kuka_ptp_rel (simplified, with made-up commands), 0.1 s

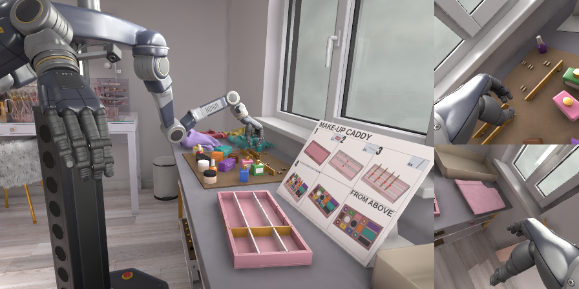R joints 81 69 -65 127 54 -100 48, 401 -330 1013, 0 0 -100, 94 -34 0, 96, tips 15 -12 123, 21 106 124, 4 106 125, -13 107 122, -28 104 102. L joints 92 32 -37 88 35 -78 -20, 352 597 843, 2 -2 -100, -88 -48 -1, 16, tips 15 -32 124, 24 -63 126, 6 -62 125, -10 -41 66, -21 -39 59. Torso joints 558. Base. Camera 762 -610 1143, -43 87 -24, 89 45 2

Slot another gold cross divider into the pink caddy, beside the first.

R: PTP_REL {A1 -0.02, A2 0.02, A3 0.02, A4 -0.05, A5 0.02, A6 0.00, A7 -0.02}
L: PTP_REL {A1 -0.66, A2 2.35, A3 1.38, A4 -4.35, A5 -0.69, A6 1.74, A7 1.06}
L: GRIP(15.7)
